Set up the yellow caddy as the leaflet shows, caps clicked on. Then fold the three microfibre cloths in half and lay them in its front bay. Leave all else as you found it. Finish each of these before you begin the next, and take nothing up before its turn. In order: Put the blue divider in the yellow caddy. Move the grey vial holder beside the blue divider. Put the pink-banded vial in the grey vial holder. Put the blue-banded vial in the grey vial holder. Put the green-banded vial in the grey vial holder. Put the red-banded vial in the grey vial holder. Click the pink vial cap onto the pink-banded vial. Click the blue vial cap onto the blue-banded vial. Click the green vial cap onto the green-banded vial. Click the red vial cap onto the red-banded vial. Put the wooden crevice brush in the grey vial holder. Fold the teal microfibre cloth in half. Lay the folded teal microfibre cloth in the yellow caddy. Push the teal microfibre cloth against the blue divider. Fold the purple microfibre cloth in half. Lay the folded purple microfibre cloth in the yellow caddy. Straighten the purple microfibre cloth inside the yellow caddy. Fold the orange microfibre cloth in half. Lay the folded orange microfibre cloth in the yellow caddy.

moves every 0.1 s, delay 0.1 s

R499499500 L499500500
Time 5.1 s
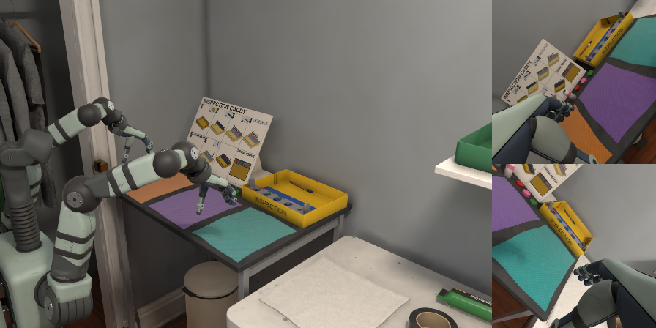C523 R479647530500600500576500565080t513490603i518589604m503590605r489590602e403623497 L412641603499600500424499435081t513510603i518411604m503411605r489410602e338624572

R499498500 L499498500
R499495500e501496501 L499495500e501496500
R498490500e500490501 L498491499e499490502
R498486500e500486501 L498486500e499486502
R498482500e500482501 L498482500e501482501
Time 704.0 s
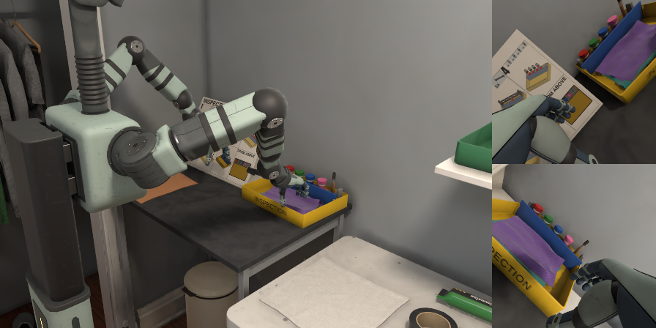C523 R536663575508597523573479565062t513503605i518576606m503579605r490578602e513571498 L475660640501599489424493435080t513507604i518415605m504415605r490414602e409557620

R500497492502500498500t499500500i500499500m500498500
R500498496
R499499499t500492500
hold
hold
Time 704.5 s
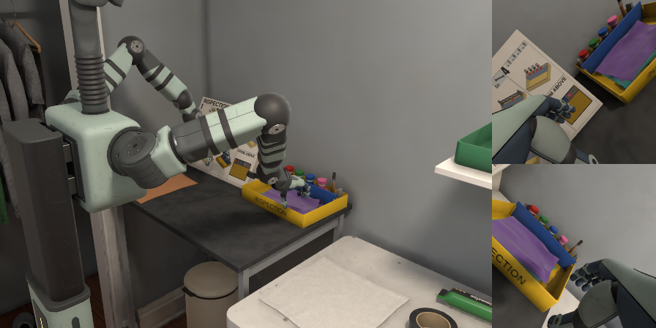C523 R537662571511596526572474564058t512505605i518575606m503576605r490576602e514572493 L475660640501599489424493435080t513507604i518415605m504415605r490414602e409557620

hold
hold
B497502500
B490506500
B480512500
B469519499
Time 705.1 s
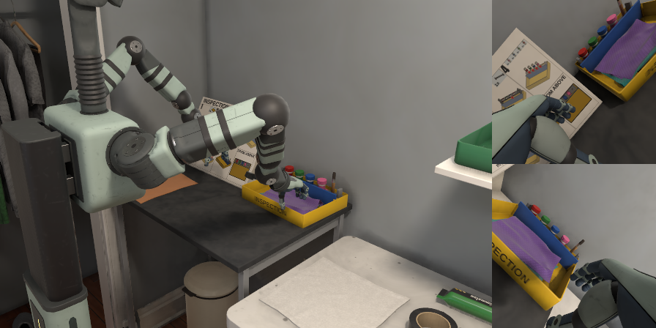C523 R535663571510596526573475564059t513504605i518575606m503576605r490576602e512572492 L472660639500599489424493435080t513507604i518415605m504415605r490414602e407557619

B459524499
B452528500
B448531500
R500500500 B447533499
B447532499
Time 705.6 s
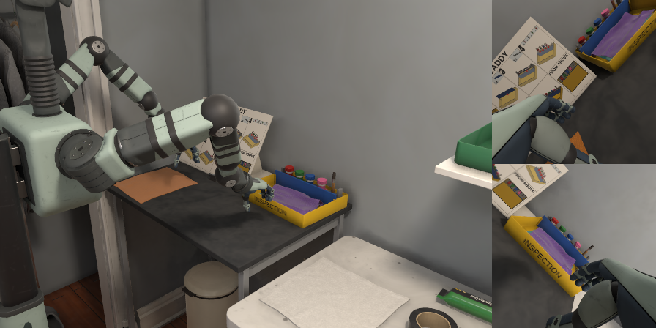C523 R506662565511596526572474564059t513504605i518575606m503576605r490576602e486571487 L443659634501599489424494435080t513507604i518415605m504415605r490414602e381556615

B449531499
B454528499
B461523499
B470518500
B480512500
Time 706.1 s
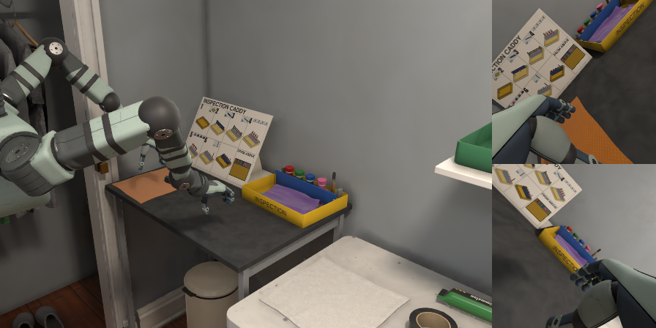C523 R476662560511596526573474564059t513504605i518575606m503576605r490576602e456572482 L414659629501599489424494435080t513507604i518415605m504415605r490414602e352557610

B491506500
hold
hold
hold
hold
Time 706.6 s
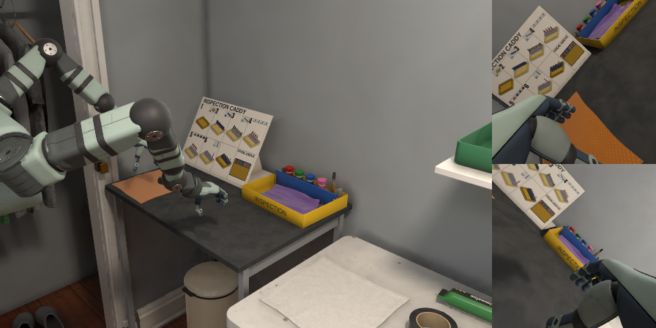C523 R474663560511596526573475564059t513504605i518575606m503576605r490576602e449572482 L412660629500599489424493435080t513507604i518415605m504415605r490414602e345557609

hold
hold
hold
hold
hold
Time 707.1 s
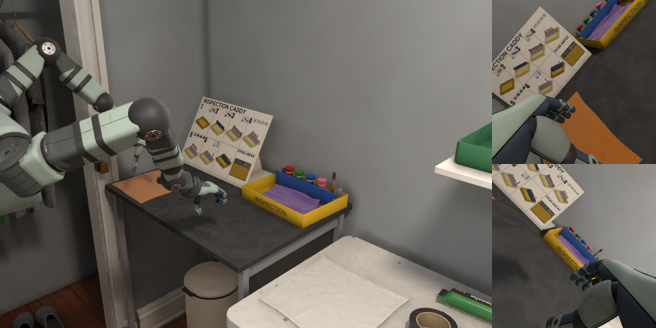C523 R473662560511596526573474564059t513504605i518575606m503576605r490576602e449572481 L411660628501599489424493435080t513507604i518415605m504415605r490414602e345557609

R498499499 L499502500m500499500r500499500
R497500498501500499500m500499500r500499500 L499504500i500499500
R497501497t500503500 L499508501m500499500
R496502496501500499500t500500499 L500511502m500499500r500499500
R496502496501499498500t500502500 L501514502500499500500t500501500i500499500m500498500
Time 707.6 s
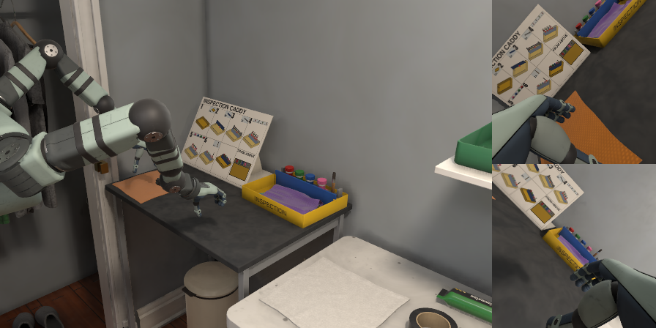C523 R473663559512596527572473563058t513505605i518575606m503576605r490576602e450572481 L411663629501599489424493435081t513507604i518413605m504414605r490413602e346558609

R495502495501499498500t500499500i500499500m500499500 L501516502m500499500r500499500
R495502495502500499500 L501516502t500502500m500498500r500498500
R495503495502500498500i500500499r500499500 L500516503500499500500t500501500m500499500r500499500
R495503495i500499500 L500516503t500501500i500498499m500498500r500498500
R495503495501499498500t500501500i499500500m500499500 L501516503t500501500
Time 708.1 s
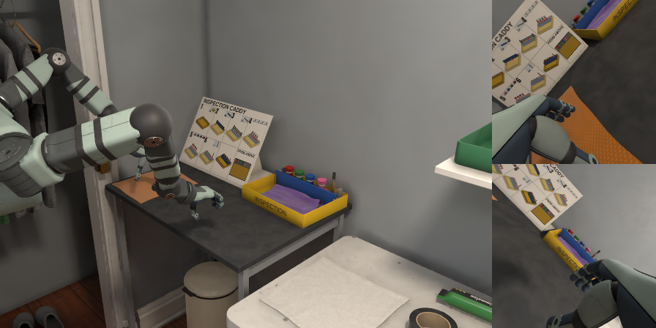C523 R471664556515594529571469563058t513504605i518574605m503575605r490575602e450574478 L412671630501599489425493434081t512509604i518414605m504412605r490411602e350565611

R495502495502499498500i500499500 L500517502i500497499
R495502495t499500500i500501500r500499500 L500517501500500501500
R495503495502499499500t500505500i500498500m500499500 L500516500t500501500
R495503496502499498500t500501500i500500499m500500499 L499516500
R495502496i500499500m500499500 L498515500
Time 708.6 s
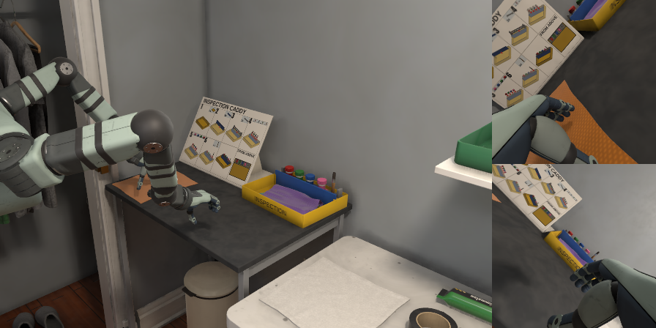C523 R469666554517593533569465563054t513506605i518574605m503574605r490574602e451577476 L413681631499599488425492434081t512511603i518411604m504411605r490410602e354572612

R495502496501500499500 L499512500
R496501497501500499500 L499509500
Rt500499500 L499506500
R498500499 L499502500
hold
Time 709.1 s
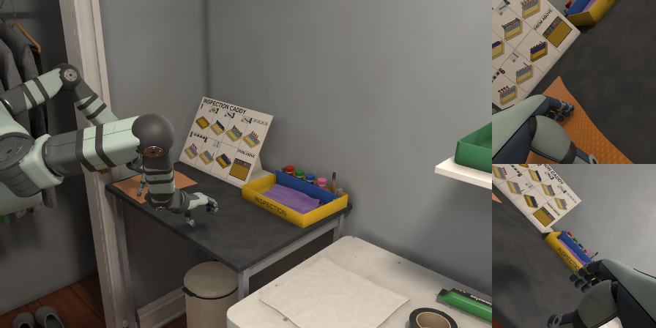C523 R467667553519592534569463563054t512506605i518573605m503573605r490574602e452578475 L413687631499599489425492434081t512511603i518411604m504411605r490410602e356577613

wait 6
L499500500
hold
L499501499
hold
L499501500
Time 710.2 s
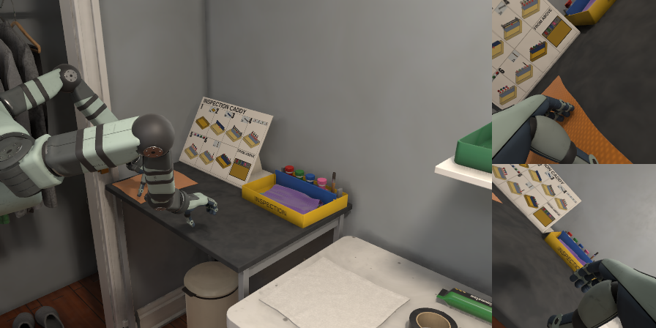C523 R467667553519592534569463563055t512506605i518573605m503573605r490574602e452579475 L413687631500599489425492434081t512511603i518411604m504411605r490410602e356578613

hold
L498501500
hold
L499501499
R499499500
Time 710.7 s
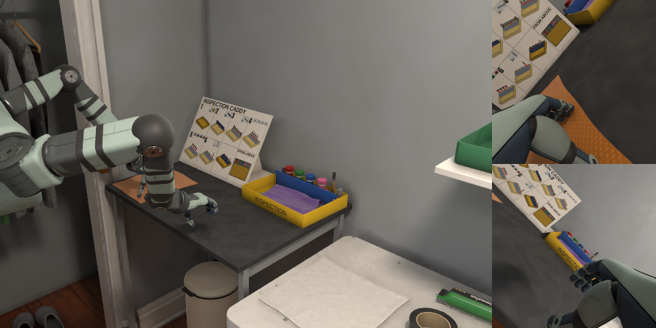C523 R467667553519592534569463563055t512506605i518573605m503573605r490574602e452579475 L413688632500599489425492434081t512511603i518411604m504411605r490410602e356578613

L499500499
L499501500m500499500
L499501499
L500500497
R499500500 L502500495499500500500
L504501493
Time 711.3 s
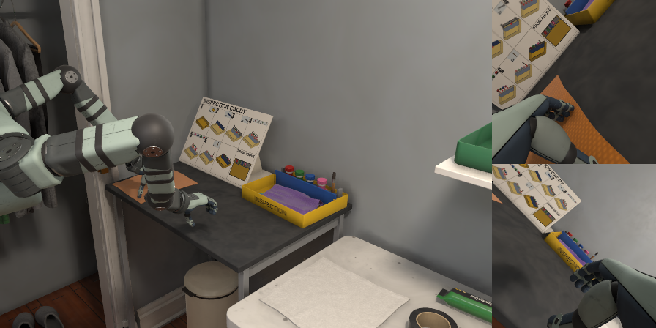C523 R467667553519592534569463563055t512506605i518573605m503573605r490574602e452579475 L413688631500599489426492434081t512511603i518411604m503410605r490410602e356578613

L504501491
L505500489500500500500
L506500489m502501501
L506500489499499500500
L506501489m502502501
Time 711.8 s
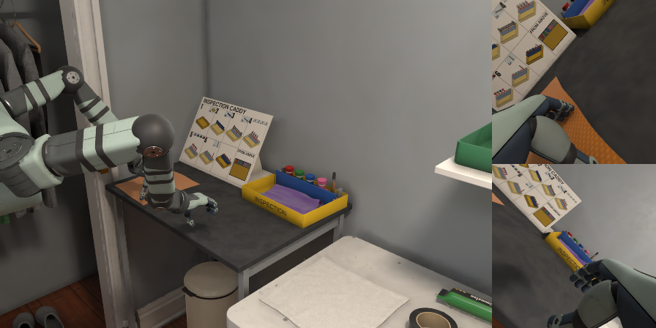C523 R467667553519592534569463563055t512506605i518573605m503573605r490574602e452579475 L416688626500599489426493433081t512511603i518411604m502409605r490410602e359579611

L505501489
L506500488m503503500
L506501488
L505501489
L505500489m502502501
